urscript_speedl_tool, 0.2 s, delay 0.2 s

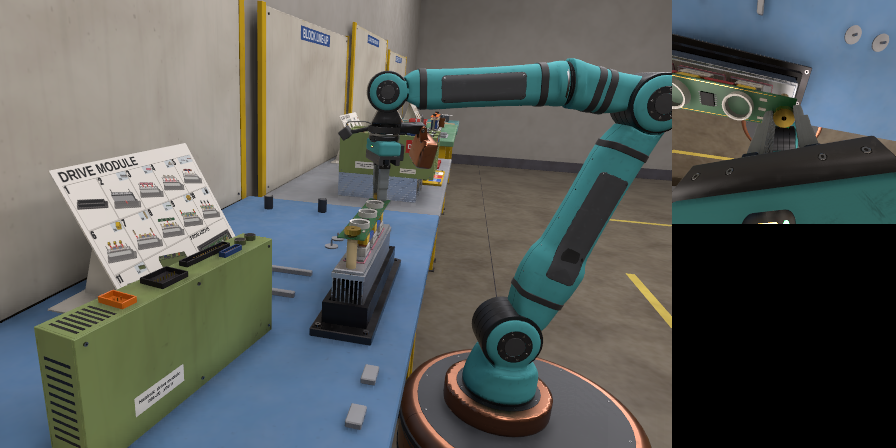R 109 245 1082, 0 100 0, -19 0 98, 27. Camera 433, 1 28 96, 100 -4 0

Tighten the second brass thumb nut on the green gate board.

speedl(in_tool([0.000, 0.000, 0.000, 0.00, 0.00, -2.00]), a=5)
rq_move(170)
